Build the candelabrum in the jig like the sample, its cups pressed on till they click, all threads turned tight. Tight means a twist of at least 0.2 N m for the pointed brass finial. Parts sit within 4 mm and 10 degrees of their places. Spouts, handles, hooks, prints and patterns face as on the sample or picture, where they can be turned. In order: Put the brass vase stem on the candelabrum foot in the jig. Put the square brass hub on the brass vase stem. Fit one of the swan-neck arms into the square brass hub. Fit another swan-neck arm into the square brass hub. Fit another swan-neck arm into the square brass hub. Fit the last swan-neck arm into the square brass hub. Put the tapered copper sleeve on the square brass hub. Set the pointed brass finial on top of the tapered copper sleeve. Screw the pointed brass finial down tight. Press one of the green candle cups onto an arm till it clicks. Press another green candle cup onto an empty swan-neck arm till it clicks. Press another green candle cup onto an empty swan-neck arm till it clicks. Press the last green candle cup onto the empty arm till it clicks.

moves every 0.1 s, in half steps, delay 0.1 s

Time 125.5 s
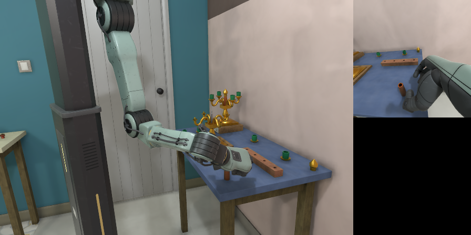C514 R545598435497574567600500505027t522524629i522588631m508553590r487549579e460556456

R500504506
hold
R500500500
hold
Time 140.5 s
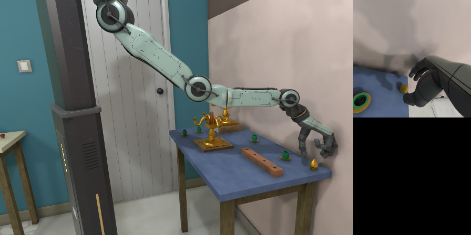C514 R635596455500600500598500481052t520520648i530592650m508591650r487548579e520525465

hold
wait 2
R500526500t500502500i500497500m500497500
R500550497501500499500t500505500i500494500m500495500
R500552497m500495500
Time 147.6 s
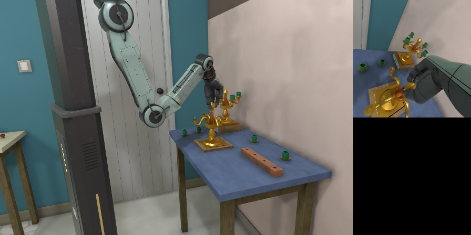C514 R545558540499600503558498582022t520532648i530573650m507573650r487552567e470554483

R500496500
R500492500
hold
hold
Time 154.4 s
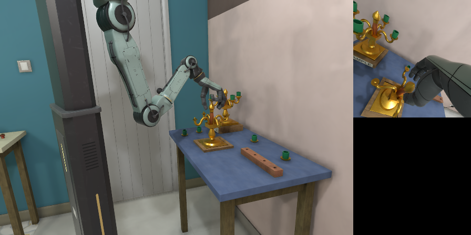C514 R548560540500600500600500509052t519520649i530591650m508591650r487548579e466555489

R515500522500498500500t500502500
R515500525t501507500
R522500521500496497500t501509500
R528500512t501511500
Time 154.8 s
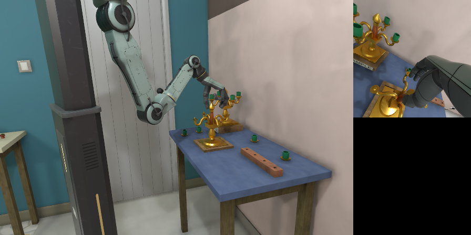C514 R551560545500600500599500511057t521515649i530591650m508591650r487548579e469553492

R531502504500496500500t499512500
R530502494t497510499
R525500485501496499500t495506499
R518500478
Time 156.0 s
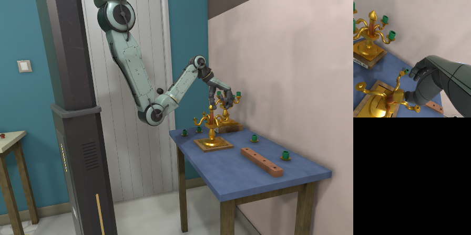C514 R554560536500600500598500518046t517526648i530591650m508591650r487548579e469554488

R472502517t504493501
R478502523500498500500
R486502526500498500500t506499501
R497500530500496500500t505502500
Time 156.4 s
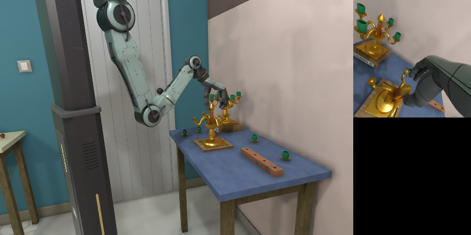C514 R549560539501600500598499520056t518516649i530591650m508591650r487548579e465555487

R504500528t504504500
R513500526500498500500t502506500
R520500522500496500500t501507499
R526500514t499508499
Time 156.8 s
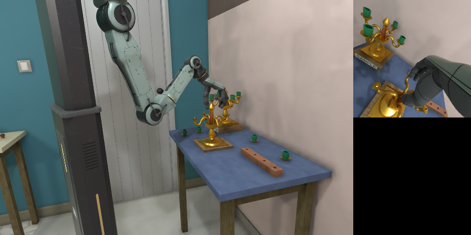C514 R551560546501600500597500523056t523516649i530591650m508591650r487548579e468554490

R528500504500498500500t498508499
R528498496500496500500t497507499
R526500487t495506499
R519500480500496500500
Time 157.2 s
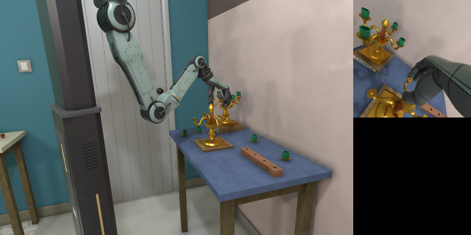C514 R557560546500600500597500525047t524525648i530591650m508591650r487548579e472552492

R512500475t494500500
R503500473501496499500
R495502474t496496501
R487502477500496500500t498495501
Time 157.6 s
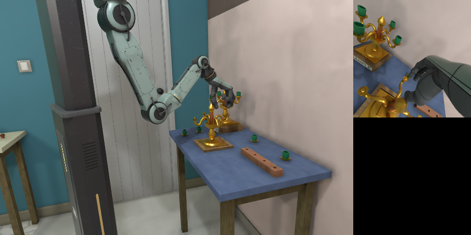C514 R558560540501600500596499528045t518527648i530591650m508591650r487548579e472553489

R480502481t499494501
R474500489500498500500t501493501
R470500497500496500500t502493501
R470500506t503493501
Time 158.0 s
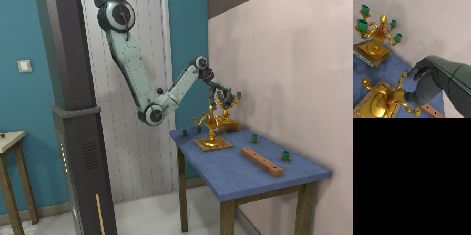C514 R553560537501600500595499530049t515523649i530591650m508591650r487548579e468555486

R473500512499496501500t504495500
R478500520t506497500
R486500526500498500500t506500500
R495500529500498500500t506502500
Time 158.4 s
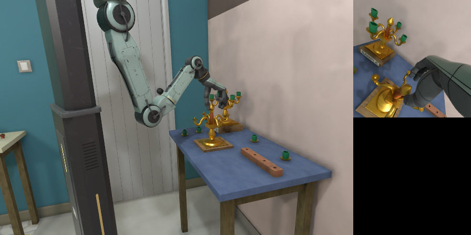C514 R548560541500600500594500533056t518516649i530591650m508591650r487548579e466555486

R503500530500498500500t505504500
R513500529500496500500t503506500
R522500524t501507500
R526500514501498499500t500508499
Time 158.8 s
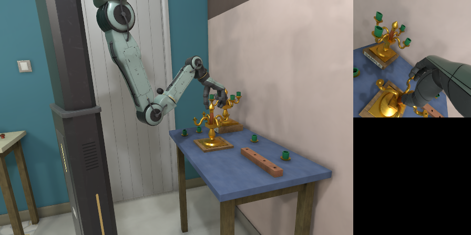C514 R550560546500600499594500535056t523516649i530591650m508591650r487548579e467554489

R527500505501496499500t498508499
R517498501t497507499
R507500499t495505500
Rt494502500
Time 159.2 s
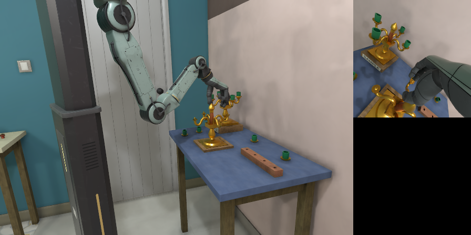C514 R554560548501600500593499536047t524524648i530591650m508591650r487548579e471553491

R500500497t494500500
R502500496t494498500
R512500492500498500500t495497500
R520502487t494496500
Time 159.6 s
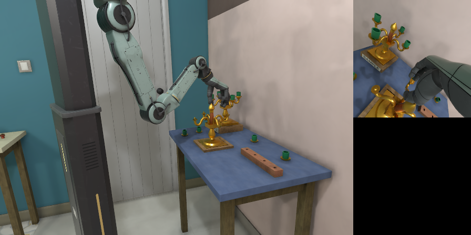C514 R554560548501600500593499536045t522526648i530591650m508591650r487548579e471553491

R519502480500496500500t494495500
R512502475500496500500t494494500
R503500473500496500500t495493500
R494500473500496500500t497492500
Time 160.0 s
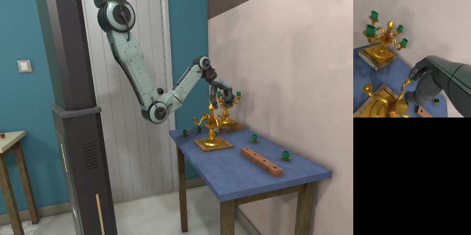C514 R558560543501600500592499539046t516526648i530591650m508591650r487548579e473553489

R485502475500496500500t499492501
R480502481500496500500t501492501
R474502486t503493501
R471502495500498500500t504495500
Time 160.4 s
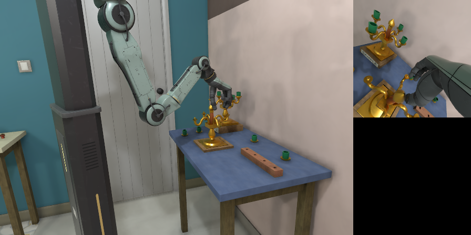C514 R554561539501600500591499541052t514519649i530591650m508591650r487548579e469554486

R470500503500496500500t505497500
R474500510t505500500
R479500519499498501500t506502500
R486500523499496501500t505503500
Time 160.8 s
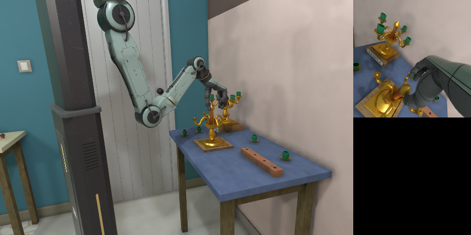C514 R549561541501600500590499543056t518516649i530591650m508591650r487548579e466555485

R496500528t504505500
R504500528501498501500t503506500
R513500526503496500500t502507500
R520500522t500508500
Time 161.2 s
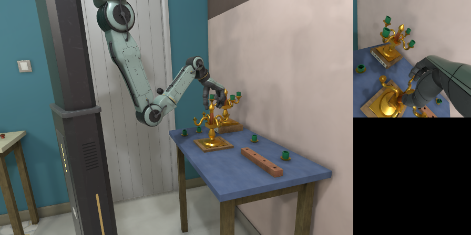C514 R548561546500600500589500546055t522516649i530591650m508591650r487548579e467555487

R525500515500498500500t499509500
R528500507500496500500t497508499
R530500497t496506499
R527500488499496499500t495503499
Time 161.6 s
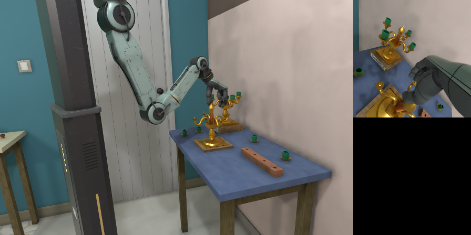C514 R553561549500600500588500548047t524524649i531591650m508591650r487548579e471553490

R521500481t495500500
R514500477501496499500t495498500
R507502475t496496500
R497502473500496500500t497495501
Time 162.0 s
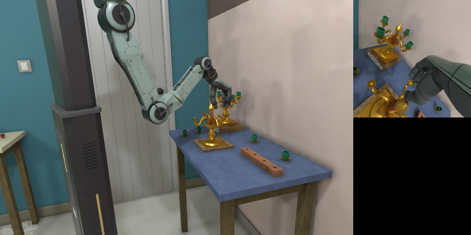C514 R557561545501600500587499550044t518528648i531591650m508591650r487548579e473553488

R488500475t499493501
R481500479500496500500t500492501
R474502486t502492501
R469500493500498500500
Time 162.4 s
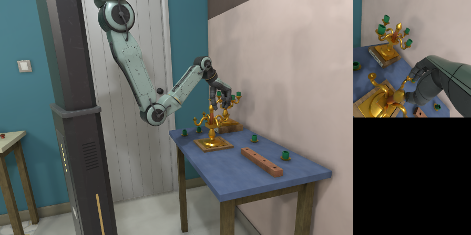C514 R555561540501600500585499552047t516524648i530591650m508591650r487548579e471554486

R470500503499496501500t504494500
R473500512t505496500
R478500520500498500500t506498500
R485500525500498500500t506502500
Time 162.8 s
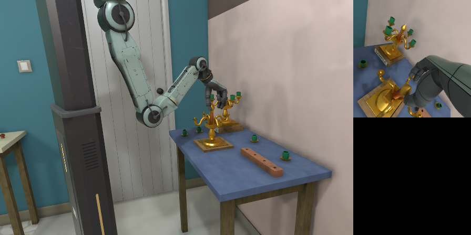C514 R549561541500600500584500554055t517516649i530591650m508591650r487548579e467555485

R493500528500496500500t505504500
R502500528t503506500
R512500527501498501500t502507500
R519500523501496501500t500508500
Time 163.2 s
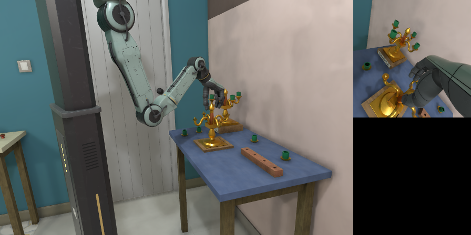C514 R548561547500600500583500556056t523516649i530591650m508591650r487548579e468554487

R525498518501496499500t499509500
R528500510t497509499
R530500500500496500500t496507499
R529500490500496500500t495504499
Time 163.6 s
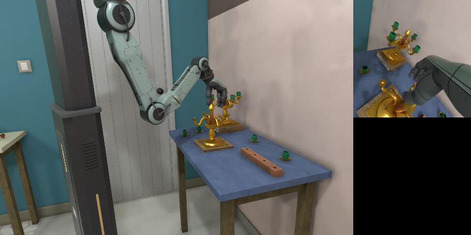C514 R552561550500600500581500558047t524524649i530591650m508591650r487548579e471553489

R522500483501496499500t495500500
R515500478t495498500
R505500473500496500500t496496500
R497500473t497495500
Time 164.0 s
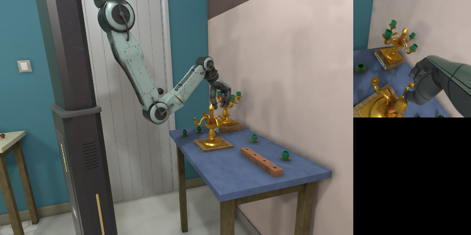C514 R557561546500600500579500561043t518528648i531591650m508591650r487548579e474553488

R488500475500496500500t499493501
R482502481t500492501
R486502488t502492501
Rt503493501
